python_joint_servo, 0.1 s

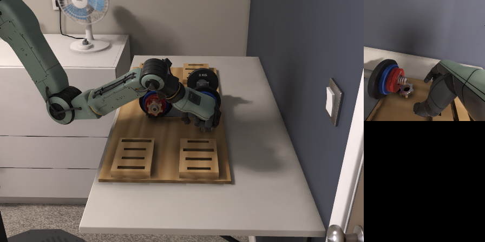R joints 54 23 100 28 -89 6, 542 -389 74, 28 35 -89, 74 -67 -3, 44, tips 20 13 148, 20 99 150, 8 53 90, -13 48 80. Torso joints 668. Base. Camera -144 -1385 738, 46 75 -48, 85 -52 1
arm.servo_j([0.937, 0.393, 1.753, 0.486, -1.557, 0.105])
arm.gripper.move(0.044)
arm.move_thumb(0.020, 0.013, 0.148)
arm.move_index(0.020, 0.099, 0.150)
arm.move_middle(0.008, 0.053, 0.090)
arm.move_ring(-0.013, 0.048, 0.080)
torso.move(0.668)
base.move(0.000, 0.000, 0.000)

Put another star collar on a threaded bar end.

arm.servo_j([0.933, 0.404, 1.696, 0.481, -1.490, 0.049])
arm.move_index(0.019, 0.099, 0.150)
arm.move_ring(-0.013, 0.048, 0.079)
